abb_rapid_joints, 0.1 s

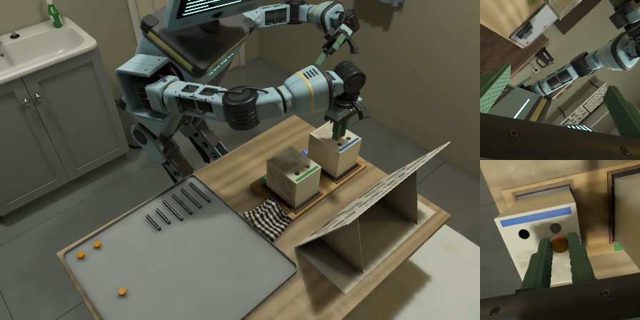R joints 128 7 -88 57 -84 97 69, 619 -49 179, -1 0 -100, -32 -95 0, 20. L joints 80 72 -41 106 -27 68 -127, 451 244 255, -4 -98 -20, 55 -19 81, 110. Torso joints 366. Base. Camera 875 -1040 1029, -38 61 -69, 86 50 -4
T_ROB_R: MoveAbsJ [128.4,7.2,-88.3,56.5,-84.1,97.1,68.6], vmax, fine, tool0;
T_ROB_R: g_MoveTo 19.7;
T_ROB_L: MoveAbsJ [79.8,71.8,-41.4,105.9,-26.9,68.2,-127.3], vmax, fine, tool0;
T_ROB_L: g_MoveTo 110.0;
Set_torso [366.5];
Set_base [0.0,0.0,0.0];

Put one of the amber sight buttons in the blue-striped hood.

T_ROB_R: MoveAbsJ [127.9,6.1,-88.6,54.8,-84.7,96.4,67.7], vmax, fine, tool0;
T_ROB_R: g_MoveTo 9.9;
T_ROB_L: MoveAbsJ [79.7,71.9,-41.3,106.0,-26.9,68.1,-127.3], vmax, fine, tool0;
Set_base [-0.1,-0.2,0.0];
